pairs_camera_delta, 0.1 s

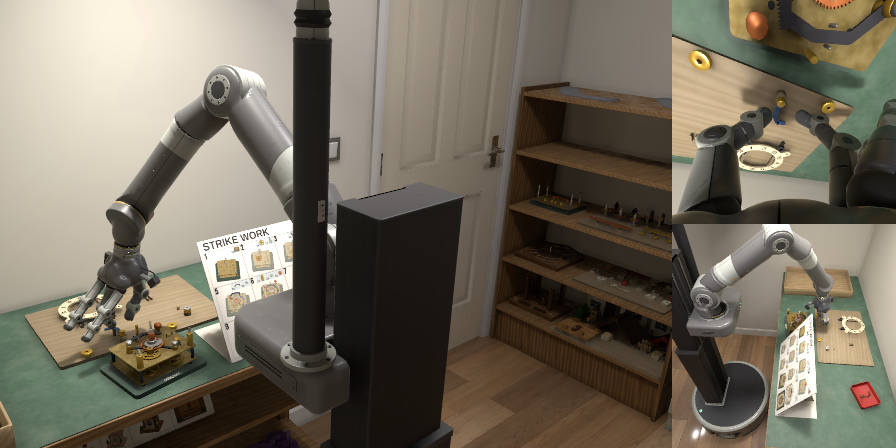R -528 227 1541, -21 90 38, -50 23 -83, 30, tips 0 -28 176, 30 125 157, 0 26 178, -30 125 157. Base. Camera 842, 3 -94 -35

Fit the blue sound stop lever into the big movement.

position x=+0 y=+0 z=+1 rotation rx=+0.1 ry=-0.2 rz=+0.2 grip=+1 thumb thumb_x=+0 thumb_y=+0 thumb_z=+0 index index_x=+0 index_y=+0 index_z=+0 middle middle_x=+0 middle_y=+0 middle_z=+0 ring ring_x=+0 ring_y=+0 ring_z=+0 | base forward=+0 left=+0 turn_left=+0.0
